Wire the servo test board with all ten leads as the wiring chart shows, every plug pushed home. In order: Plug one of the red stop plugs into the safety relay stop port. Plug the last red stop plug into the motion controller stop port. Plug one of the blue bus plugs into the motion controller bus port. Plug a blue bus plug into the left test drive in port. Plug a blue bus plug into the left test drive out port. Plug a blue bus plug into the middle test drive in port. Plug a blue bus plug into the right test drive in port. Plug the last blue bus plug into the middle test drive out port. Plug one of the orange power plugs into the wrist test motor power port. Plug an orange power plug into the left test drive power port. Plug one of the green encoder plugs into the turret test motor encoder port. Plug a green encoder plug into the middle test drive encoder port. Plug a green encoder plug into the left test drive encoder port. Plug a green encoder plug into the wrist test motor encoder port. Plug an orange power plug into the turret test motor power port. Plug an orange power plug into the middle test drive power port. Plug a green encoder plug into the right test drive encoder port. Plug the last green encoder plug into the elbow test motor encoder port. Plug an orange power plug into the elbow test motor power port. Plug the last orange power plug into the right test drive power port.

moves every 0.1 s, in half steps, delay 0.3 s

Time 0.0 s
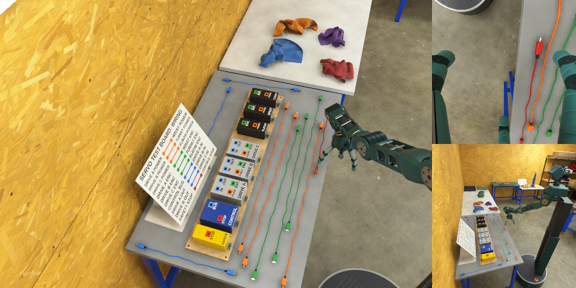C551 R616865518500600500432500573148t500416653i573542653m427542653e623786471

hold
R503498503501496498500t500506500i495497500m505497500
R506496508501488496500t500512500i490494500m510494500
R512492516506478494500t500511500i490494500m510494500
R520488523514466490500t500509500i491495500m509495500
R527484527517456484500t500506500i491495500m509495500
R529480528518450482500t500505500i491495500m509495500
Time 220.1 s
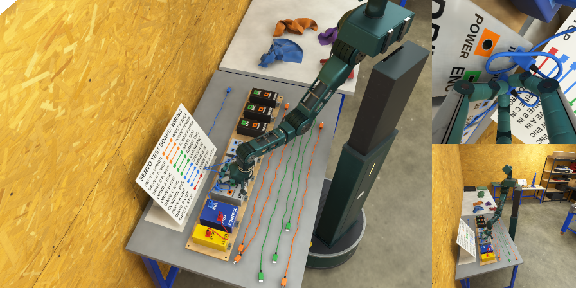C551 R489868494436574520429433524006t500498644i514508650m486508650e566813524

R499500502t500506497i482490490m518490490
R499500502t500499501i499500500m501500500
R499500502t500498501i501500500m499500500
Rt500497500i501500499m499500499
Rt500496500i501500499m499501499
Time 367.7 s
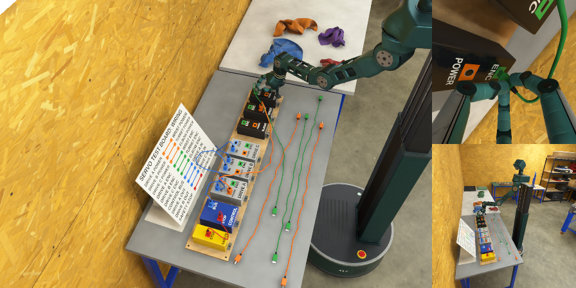C551 R535865630435572524431431520006t500499645i515509652m487508651e603796572

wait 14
R500506500
R500508500t500507495i469482478m529483479
R500512500498500501500t500509494i466481475m532482476
R500516500i466480474
R500522500t500503498
R501524498t500501499m532482475
R501524498
R501526498t500501499
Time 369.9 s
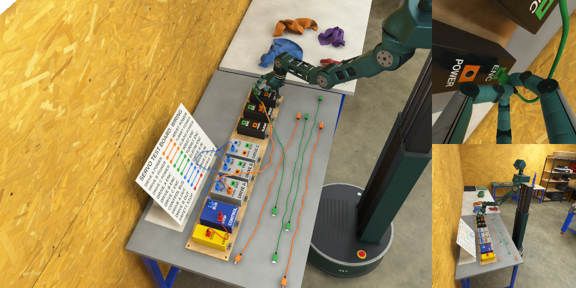C551 R535866630434571524432430521009t500506640i515509652m487507651e603795573

R498522499
Rt500503499
R498518499
hold
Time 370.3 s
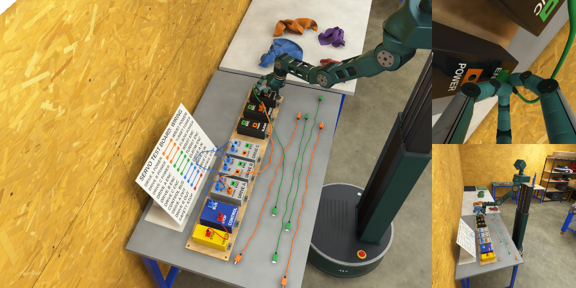C551 R535867630434571524432430521008t500504641i515509652m487507651e602794573

R498516499i473485482m525486483
R498508499t500501500i490494496m509495496
R498502499t500500499i500500501m500500501
R498500499t500500499i501500500m499500500
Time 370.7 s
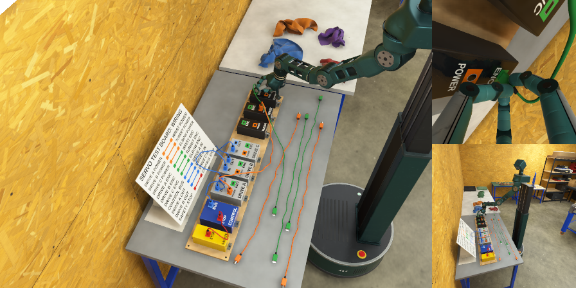C551 R535867630434571524432430520009t500506641i515509652m487507651e602795573

Rt500498499i501501499m499501499
Rt500497501i501501499m499501499
R500498500t500486506i504502500m495503500
R502494499t500479509i508505500m491505501
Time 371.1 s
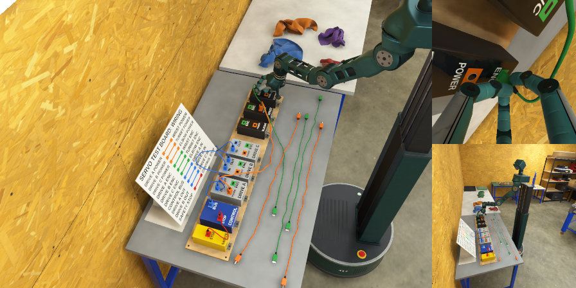C551 R535867630435572523431431521011t500505640i517510653m485508652e603795573

R507488498t500480509i506504500
R514478496t500487505i502501500m497502500
R519470493t500493502i498499500m501499500
R519468491t500495501
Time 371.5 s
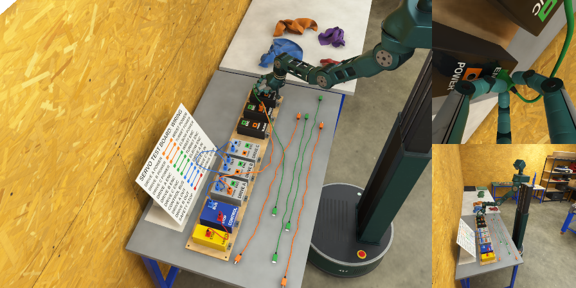C551 R535867630435572523431431521020t500492646i521512653m481511652e603795572

R519468493i498499500
R514476496t500498501
R509484497
hold
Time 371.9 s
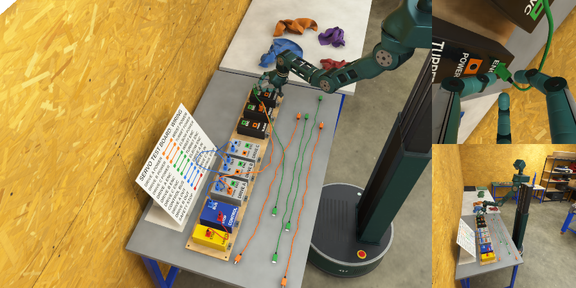C551 R538861629435572523431431521032t500478652i522513652m478513652e607799569

hold
hold
R506496487497502503500
R514490473489506507500
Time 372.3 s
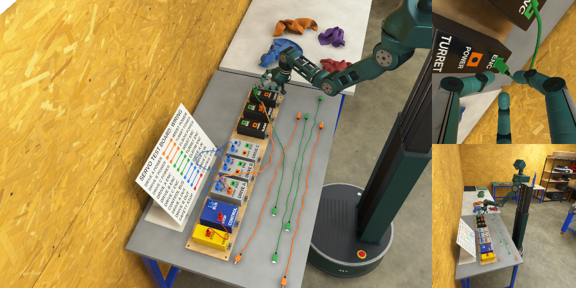C551 R541857628435572523431431521033t500476653i521512652m479512652e609801568

R526484449482510511500
R534480431474512515500
R540482410467514519500
R540484397463514518500
